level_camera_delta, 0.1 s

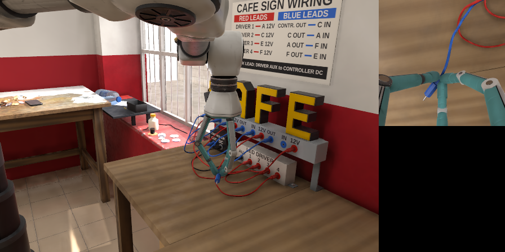R 78 323 649, 1 100 0, 99 -1 -15, 0, tips 0 -10 199, 2 2 199, -5 4 197. Base. Camera 433, 0 30 95, 100 0 0

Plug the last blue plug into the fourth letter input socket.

R516487514500456499504t500514495i483490492m511493496 B500500500
